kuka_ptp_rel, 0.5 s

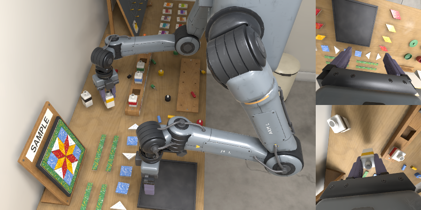R joints 13 -2 -7 76 -58 -89 -62, 462 -127 114, 0 1 -100, -81 -58 0, 35. L joints -36 7 -1 136 28 -100 -23, 220 290 209, 0 0 -100, 0 100 0, 94. Torso joints 696. Base. Camera 146 804 1119, 7 -67 -74, -99 -11 0

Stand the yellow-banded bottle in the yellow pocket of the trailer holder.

R: PTP_REL {A1 -15.89, A2 -1.35, A3 15.77, A4 18.41, A5 3.78, A6 -3.08, A7 10.47}
R: GRIP(0.0)
L: PTP_REL {A1 0.09, A2 0.00, A3 0.06, A4 -0.03, A5 0.00, A6 -0.05, A7 -0.06}
